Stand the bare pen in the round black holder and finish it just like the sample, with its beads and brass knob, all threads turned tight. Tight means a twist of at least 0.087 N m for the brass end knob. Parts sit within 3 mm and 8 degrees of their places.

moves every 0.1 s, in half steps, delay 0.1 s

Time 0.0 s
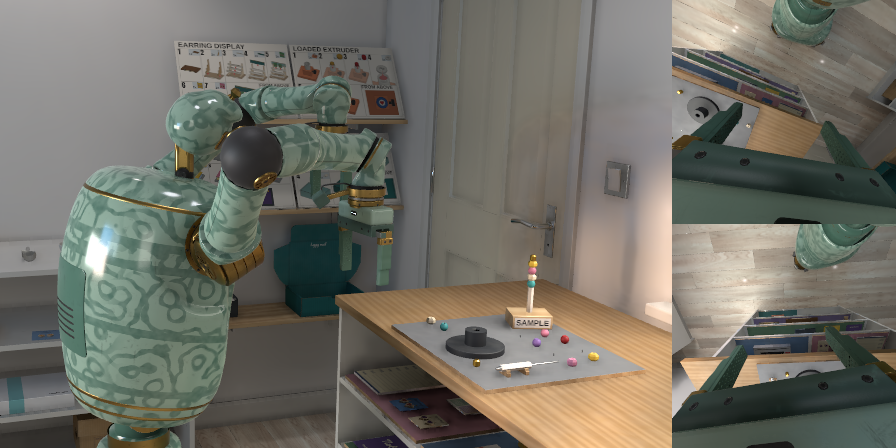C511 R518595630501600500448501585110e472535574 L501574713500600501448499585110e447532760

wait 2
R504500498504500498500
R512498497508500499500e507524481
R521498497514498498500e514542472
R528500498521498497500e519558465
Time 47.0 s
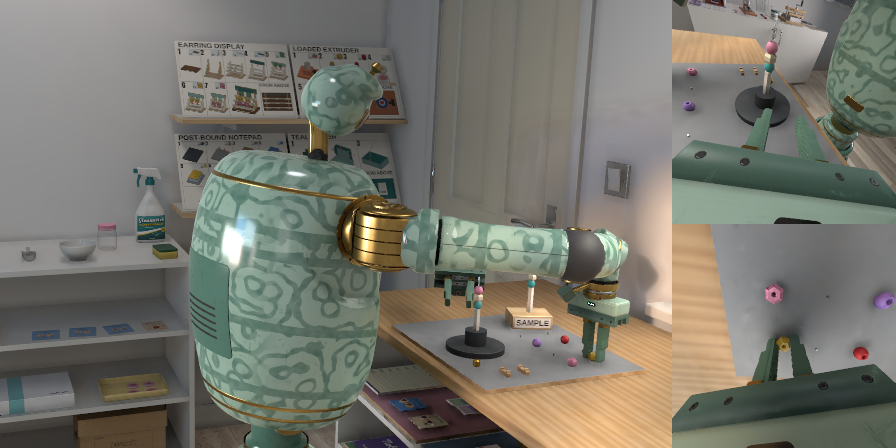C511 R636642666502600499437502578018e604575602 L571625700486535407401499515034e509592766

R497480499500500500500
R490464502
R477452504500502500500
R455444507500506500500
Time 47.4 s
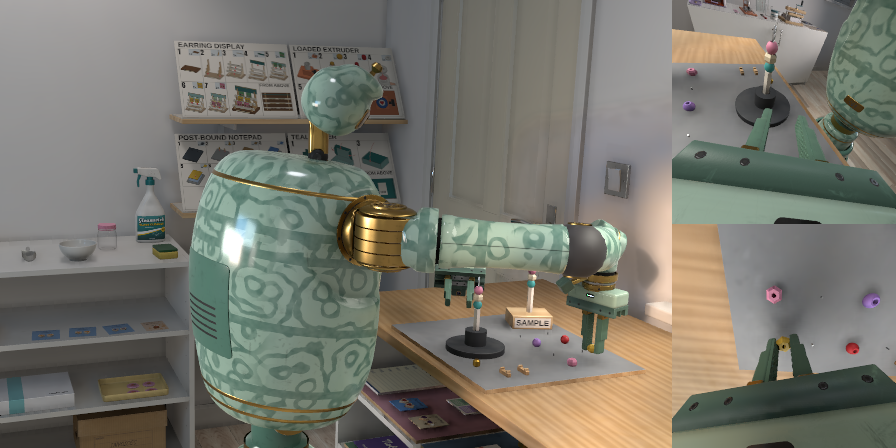C511 R635638666503600499437503578018e604573601 L571625700486535407401499515034e509592766

R434444510498508501500
R423442513499508503500
R416444514499508503500
R413444515499510503500
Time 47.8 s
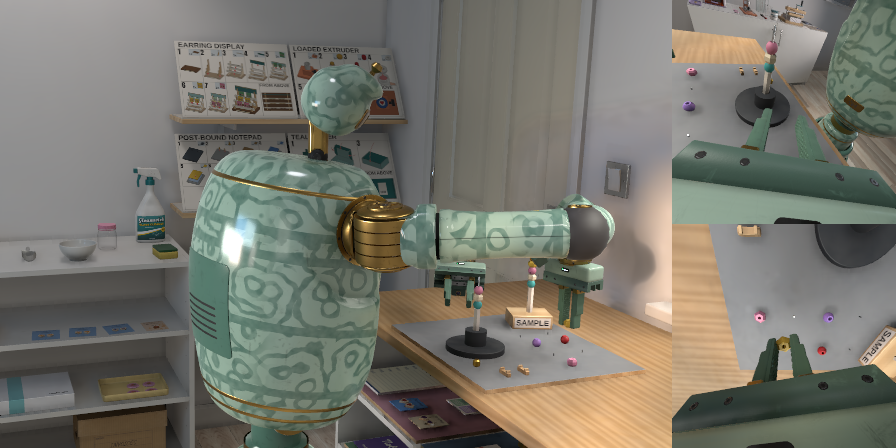C511 R621625669503600499442503581018e603565599 L571625700486535407401499515034e509592766

R413446515499510503500
R413444515499510503500
R413444515498510501500
R412444514498510501500
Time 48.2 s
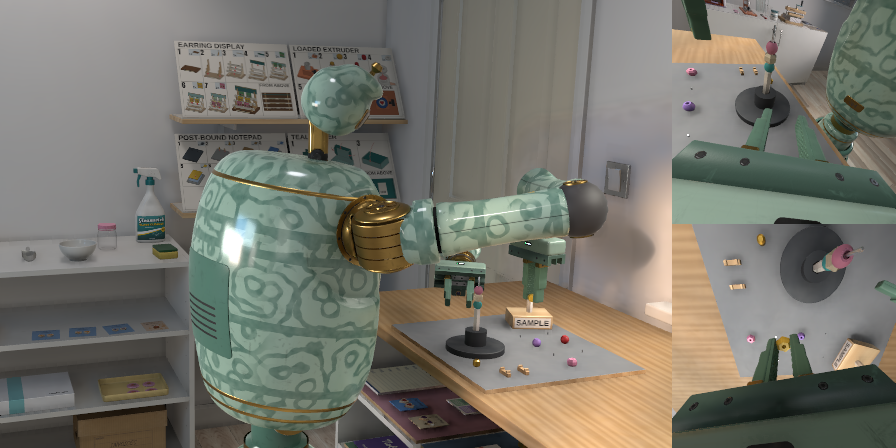C511 R603613673503600499448503586018e602555600 L571625700486535407401499515034e509592766

R414446513499508503500
R416448514499508503500
R424452512499508503500
R441464511501506502500
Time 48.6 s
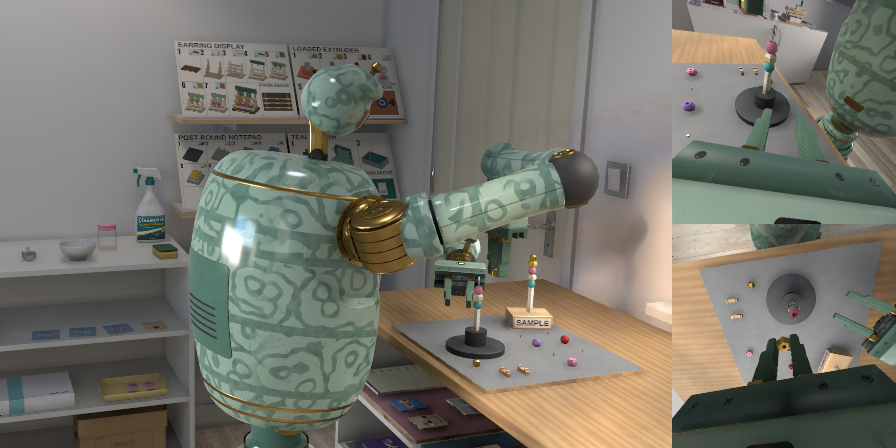C511 R587603675503600498453503588018e599544605 L571625699486535407401499515034e509592766

R461476507501504502500
R481488502
R494496501500502500500
hold
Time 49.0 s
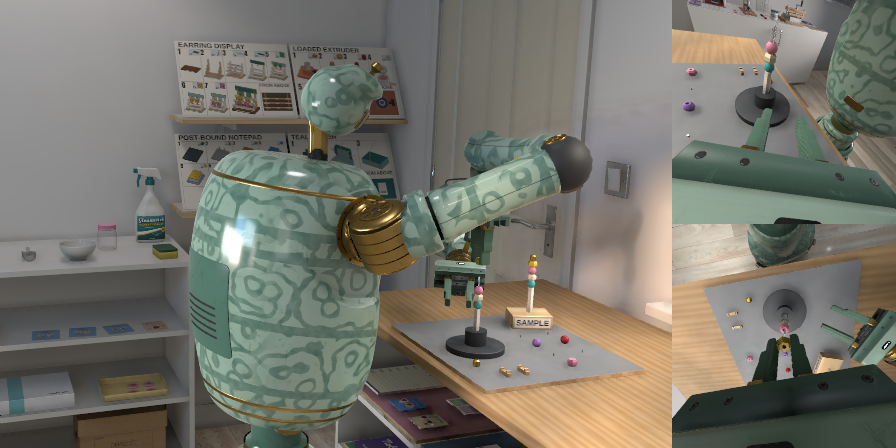C511 R579598677502600499457502590018e597538608 L571625699486535407401499515034e509592766

hold
R500502500
R500508500
R501516502
R501522502500502500500
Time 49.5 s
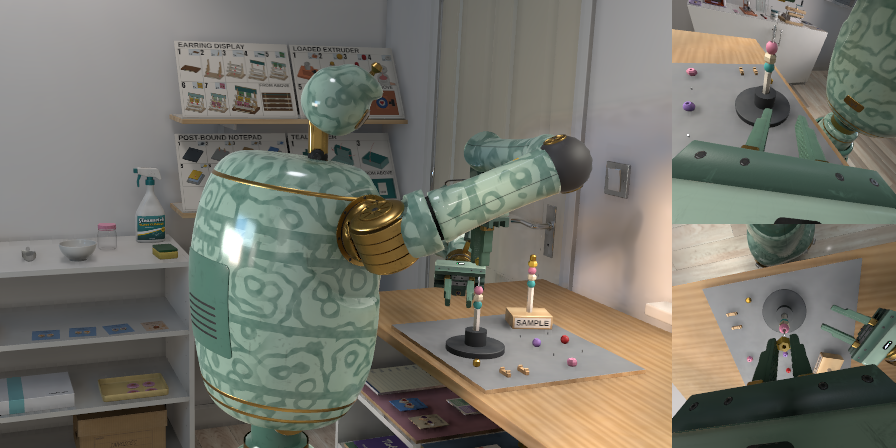C511 R579599677502600498457502590018e597539608 L571625700486535407401499515034e509592766

R500526500
R500530500501502497500
R500530500
R500528500
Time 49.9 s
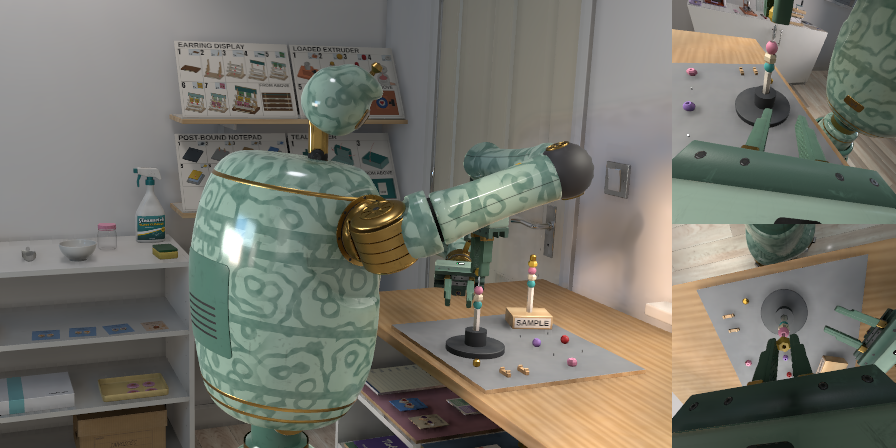C511 R579604678503600498458503591018e598541609 L571625700486535407401499515034e509592766

R500520500
R500512500
hold
hold
